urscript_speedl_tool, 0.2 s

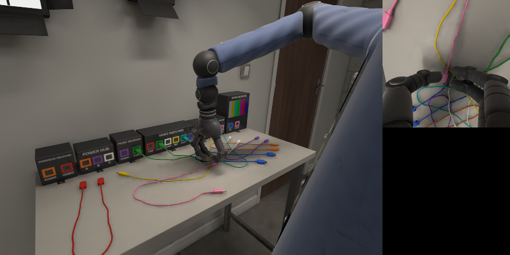R 73 382 729, 7 99 7, -68 0 73, 17, tips 0 -20 158, 15 19 160, -15 19 160. Base. Camera 423, 0 33 95, 100 0 0

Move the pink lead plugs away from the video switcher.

speedl(in_tool([0.125, 0.032, 0.048, 0.00, 0.00, 0.00]), a=5)
rq_move(233)
set_thumb([0.000, 0.007, -0.003])
set_index([0.000, -0.005, -0.003])
set_middle([0.000, -0.005, -0.003])
set_base([0.000, 0.000, 0.00])
